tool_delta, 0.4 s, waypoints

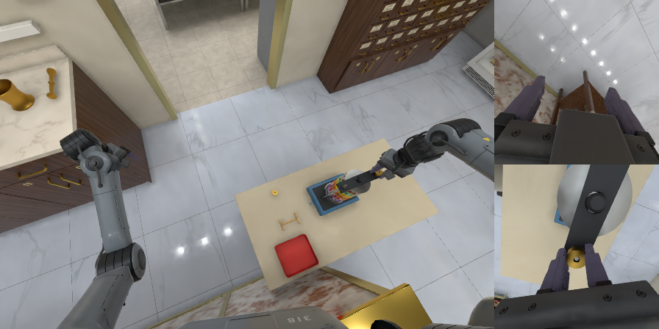R 523 706 241, 0 100 -1, -77 0 63, 27. L -466 679 244, 0 100 0, 49 0 87, 94. Base. Camera 1011, 0 93 36, 100 0 0

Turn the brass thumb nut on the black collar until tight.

R500500501501500399510 L500500500 B500500500
